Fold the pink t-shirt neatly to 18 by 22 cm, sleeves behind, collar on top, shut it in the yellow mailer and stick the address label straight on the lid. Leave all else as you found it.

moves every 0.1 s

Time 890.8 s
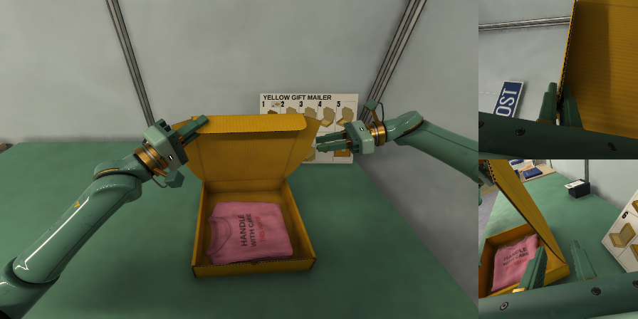C538 R557577368408534518519500598035e610551286 L481548348569473567499593538006e398596265 E500538

R498497494507495500500
R495497491510493500500
R491498491512491500497
R487499493511491500500
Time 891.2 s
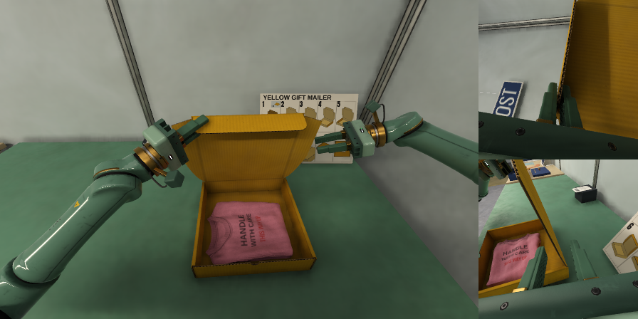C538 R555576365406532514510486599032e610552285 L481548348569473567499593537006e398596265 E500538

R484501496509492500490
R479505498505493499500
R476508499501495499496
R477507500500496499500
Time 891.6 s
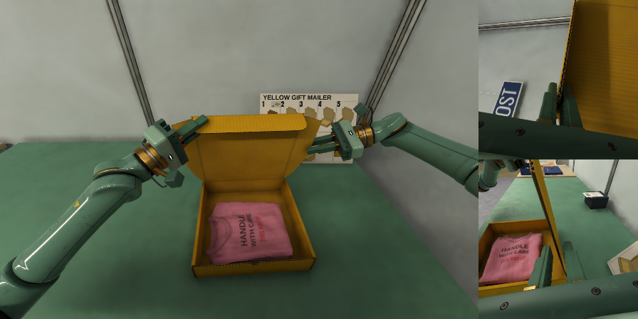C538 R546578364406532507500478598018e606554288 L481548348569473567499593537006e398596265 E500538

R483506500
R491503500500499500500
hold
hold
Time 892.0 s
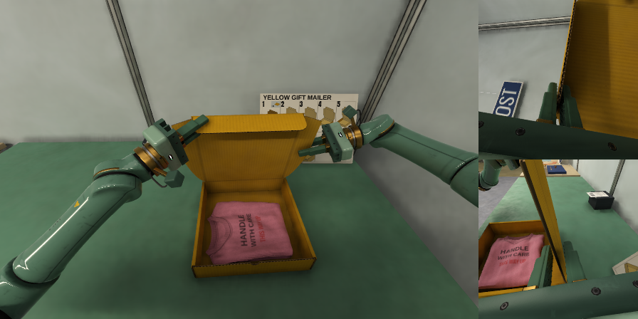C538 R542580364405532505497478598018e604555290 L481548348569473567499593537006e398596265 E500538

R500499500500500500490
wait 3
R500500499
hold
hold
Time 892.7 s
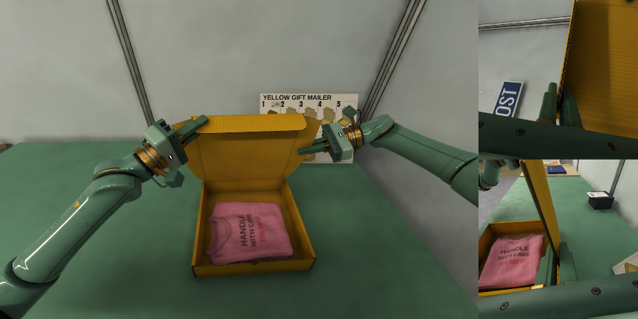C538 R542580364405532505497478598006e604555290 L481548348569473567499593537006e398596265 E500538

hold
L500500500500500500540
hold
hold
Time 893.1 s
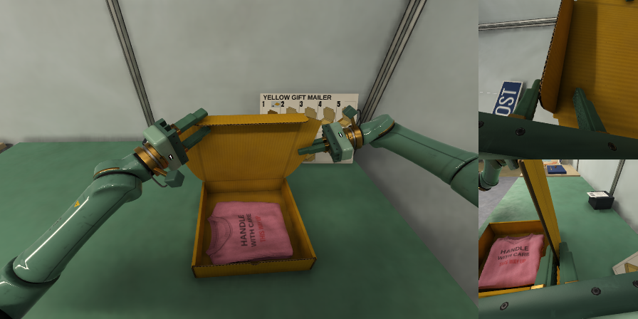C538 R542580364405532505497478598006e604555289 L481548349569474567499593537046e398596265 E500538

hold
hold
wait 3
L500501498501499500483
L500502496501497500500
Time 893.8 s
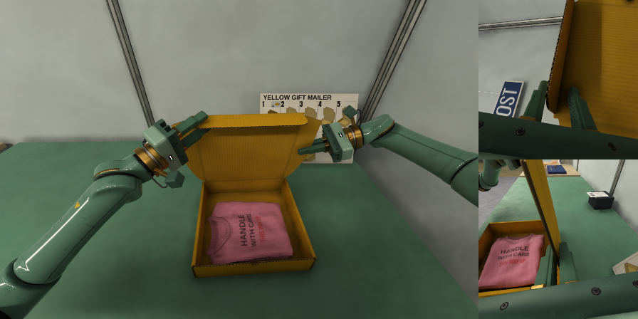C538 R542580364405532505497478598006e604555290 L481548348569473568499593538030e398597265 E500538

L499504496500495500500
L498503497501495499482
L499502499502496499500
L500502500503497499496
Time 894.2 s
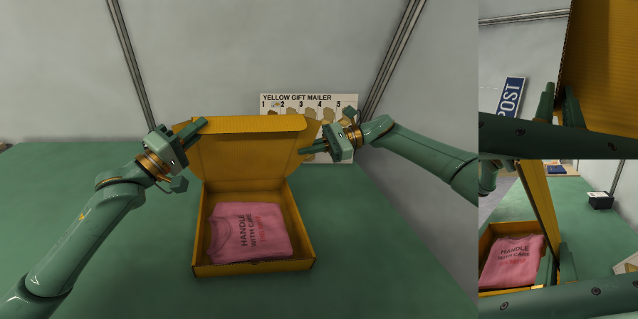C538 R542580364405532505497478598006e604555290 L480549347564471571497592540007e404603262 E500538

L500502501504498499500
L500502501505498500500
L500503501506498500500
L500503501508498499500
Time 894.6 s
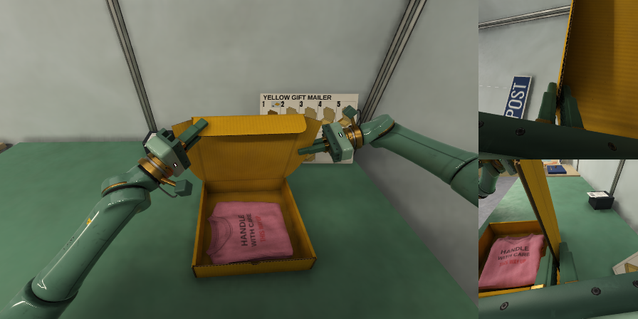C538 R542580364405532505497478598006e604555290 L480550347562465570497588547007e405604261 E500538

L500503501510498499500
L501503501511498500500
L501503502512499501500
L500503502512500501500
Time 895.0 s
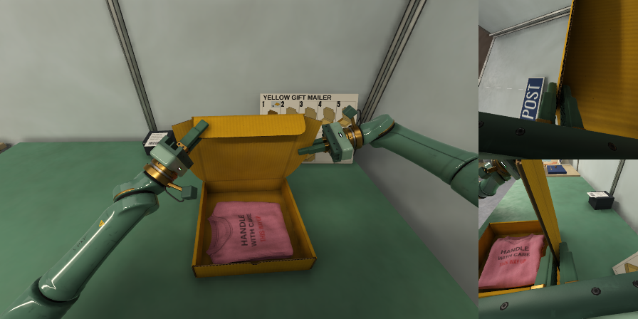C538 R542580364405532505497478598006e604555290 L480550348560454565496580560007e405605260 E500538

L500503502512500501500
L500504502512500501500
L500503502512500501500
L499503502511500501500
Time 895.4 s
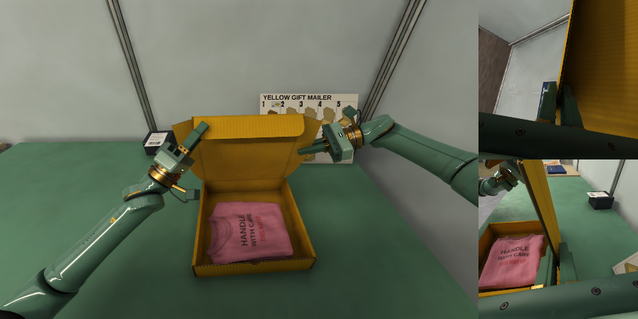C538 R542580364405532505497478598006e604555290 L480551349561444556495568573007e403602263 E500538

L499503502511500500500
L499503502509500500500
L500503501505500501500
hold
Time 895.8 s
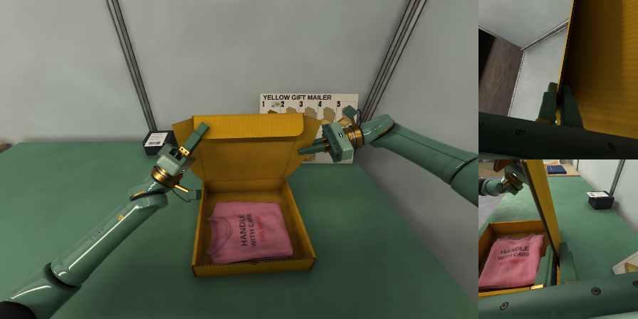C538 R542580364405532505497478598006e604555290 L480552349561439550495560580007e404601265 E500538

L499501500501500500500
hold
L500501501
hold
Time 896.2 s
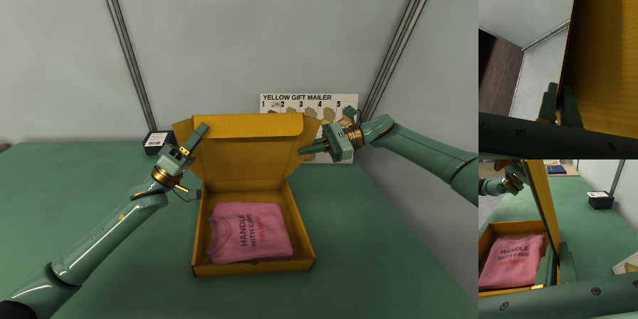C538 R542580364405532505497478598006e604555290 L480551349561438549495560580007e404601265 E500538

hold
hold
L500500499495500500505
L500500498490500500511
L500499498487499499500
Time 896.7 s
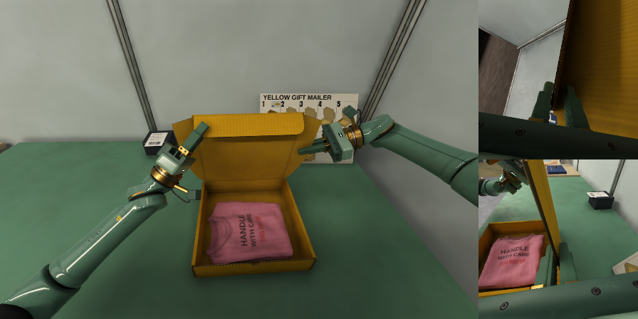C538 R542580364405532505497478598006e604555290 L480551349561442554496565576019e404601264 E500538

L500498498484499499507
L500497497482500499500
L500497497482500499506
L500497497482500499500
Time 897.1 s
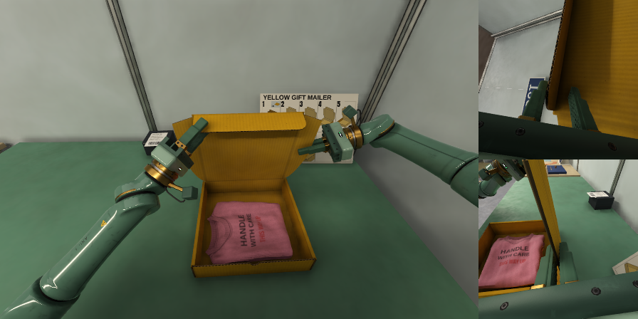C538 R542580364405532505497478598006e604555290 L480550348560456567496582557032e406605260 E500538

L500497497481500499504e516509497
L499497496482500499500
L499498495484500499500
L499499497491500500500
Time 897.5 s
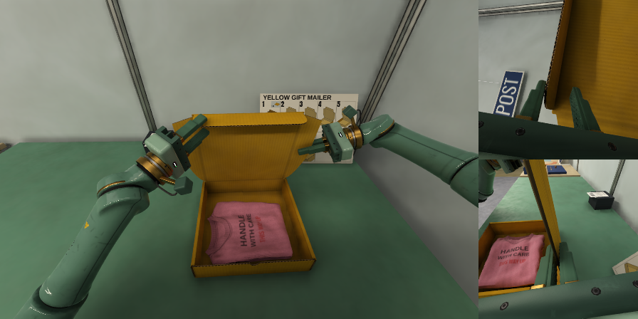C538 R542580364405532505497478598006e604555290 L480550347560474576498594534036e411608259 E500538

L499499499497500500500
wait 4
L499500499
hold
hold
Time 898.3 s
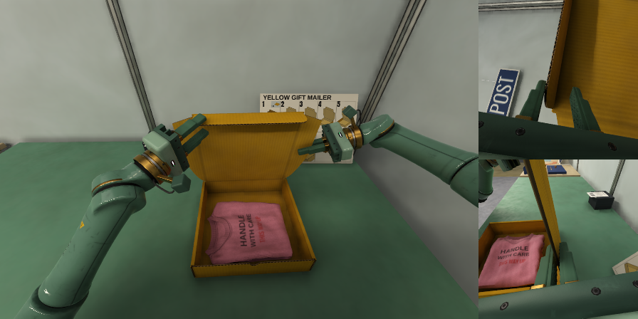C538 R542580364405532505497478598006e604555290 L480549346560476577498595532036e412608260 E500538

hold
L499499500496500500500
L499499500492500500504e507501505
L499497499489500499500
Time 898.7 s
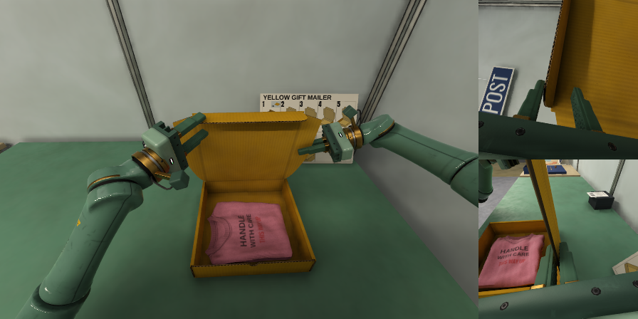C538 R542580364405532505497478598006e604554289 L479549347560482578498597524040e413608261 E500538

L499496498487500499504
L498495497485499499500
L497495496485499499500
L496494495485500499500
